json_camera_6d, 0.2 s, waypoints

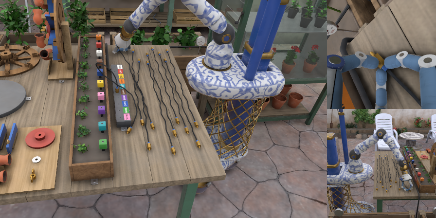R -267 -350 1658, -40 30 87, 40 91 -13, 13, tips 0 -14 132, 12 7 132, -13 7 132. Base. Camera 805, 9 -77 -63
{"arm": {"position": [-0.267, -0.350, 1.658], "rotation": [0.828, -0.296, 0.477, 0.398, 0.908, -0.127], "gripper": 0.013, "thumb": [0.000, -0.014, 0.132], "index": [0.012, 0.007, 0.132], "middle": [-0.013, 0.007, 0.132]}, "base": [0.000, 0.000, 0.000]}

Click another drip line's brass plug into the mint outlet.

{"arm": {"position": [-0.266, -0.357, 1.654], "rotation": [0.828, -0.295, 0.477, 0.426, 0.884, -0.192], "gripper": 0.000, "thumb": [0.000, -0.011, 0.131], "index": [0.008, 0.005, 0.130], "middle": [-0.009, 0.005, 0.130]}, "base": [0.000, 0.000, 0.000]}
